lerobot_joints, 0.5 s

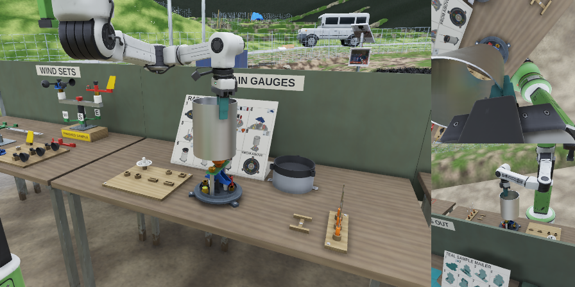R joints -12 79 85 115 -82 -99 -53, 598 -274 324, 0 1 -100, -76 -65 -1, 7. Torso joints 541. Base. Camera -285 -599 548, 88 35 -33, 37 -93 0
{"j1.pos": -11.6, "j2.pos": 78.9, "j3.pos": 85.2, "j4.pos": 115.3, "j5.pos": -82.0, "j6.pos": -99.4, "j7.pos": -53.2, "grip.pos": 7, "t1.pos": 541.1, "forward.pos": 0.0, "left.pos": 0.0, "turn_left.pos": 0.0}

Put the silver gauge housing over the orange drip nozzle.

{"j1.pos": -8.5, "j2.pos": 77.2, "j3.pos": 87.1, "j4.pos": 113.5, "j5.pos": -79.0, "j6.pos": -98.3, "j7.pos": -55.8, "grip.pos": 0, "t1.pos": 542.4, "forward.pos": 0.0, "left.pos": 0.0, "turn_left.pos": 0.0}
